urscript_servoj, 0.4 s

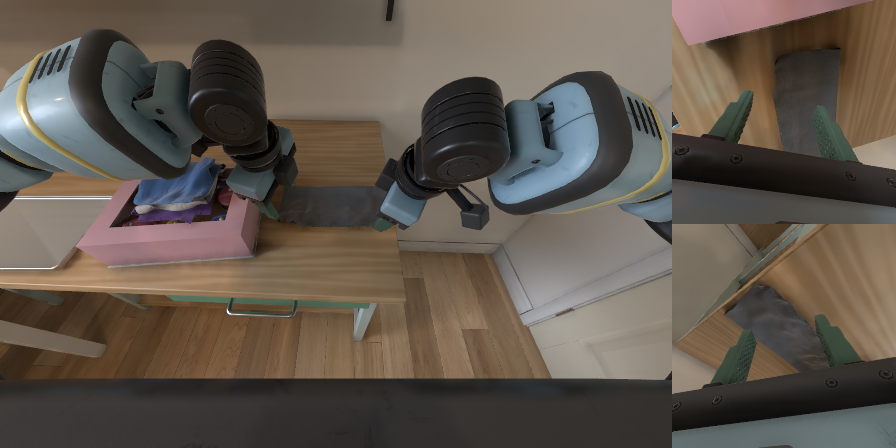R joints 116 35 -77 123 72 -93 22, 477 -95 100, 38 11 -92, -84 46 -30, 66. L joints 124 32 -83 113 80 -93 -30, 501 103 108, 29 -2 -96, 90 -34 27, 66. Torso joints 372. Base. Head 0 52. Camera 202 0 406, 62 0 -79, 0 -100 0
servoj([2.0327, 0.6079, -1.3492, 2.1547, 1.2488, -1.6253, 0.3911]) # right
rq_move(102) # right
servoj([2.1581, 0.5596, -1.4530, 1.9720, 1.4025, -1.6273, -0.5202]) # left
rq_move(102) # left
set_torso([0.372])
set_base([0.000, 0.000, 0.0000])
set_head([0.0001, 0.9082])

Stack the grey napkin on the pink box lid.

servoj([2.0215, 0.5405, -1.3166, 2.0998, 1.2566, -1.6727, 0.6563]) # right
servoj([2.1477, 0.5050, -1.4256, 1.8004, 1.4995, -1.6140, -0.8734]) # left
set_base([0.000, 0.000, -0.0001])
set_head([-0.0009, 0.9081])
